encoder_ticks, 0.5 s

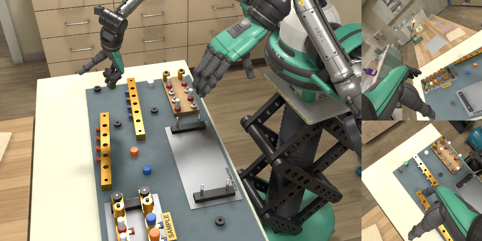R joints 122 26 -126 73 105 -76 -150, 636 -215 214, 71 -6 -71, -69 -27 -67, 96, tips 15 -12 123, 24 105 124, 6 106 125, -10 40 66, -21 39 60. L joints 102 61 -43 109 82 -112 41, 430 273 471, 0 0 -100, -100 0 0, 96, tips 15 12 123, 21 -106 124, 4 -106 125, -13 -107 122, -28 -104 102. Torso joints 264. Base. Camera 746 889 945, -26 -72 -65, -94 34 0
3433,2347,613,2884,3238,1181,343,96,15,-12,123,24,105,124,6,106,125,-10,40,66,-21,39,60,3203,2739,1555,3292,2976,773,2515,96,15,12,123,21,-106,124,4,-106,125,-13,-107,122,-28,-104,102,264,0,0,2048

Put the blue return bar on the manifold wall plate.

3330,2354,598,2709,3490,923,307,96,15,-12,123,23,106,124,6,106,125,-10,40,66,-21,39,60,3202,2739,1555,3293,2976,774,2515,96,15,12,123,21,-106,124,4,-106,125,-13,-107,122,-28,-104,102,264,0,0,2048
